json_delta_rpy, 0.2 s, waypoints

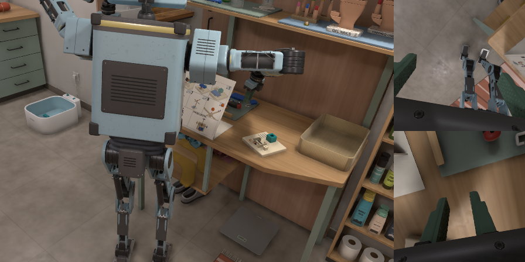R 323 -474 137, 14 16 -98, 83 -56 2, 29. L 380 261 357, 0 0 -100, 0 -100 0, 110. Base. Camera -1281 -305 900, 85 4 -53, 10 -99 8

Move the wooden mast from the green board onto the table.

{"right": {"position": {"x": 31.6, "y": 39.9, "z": -22.7}, "rotation": {"roll": 10.8, "pitch": -2.3, "yaw": 3.5}}, "left": {"position": {"x": -0.3, "y": 0.2, "z": 0.2}, "rotation": {"roll": -0.1, "pitch": 0.0, "yaw": 0.0}}}
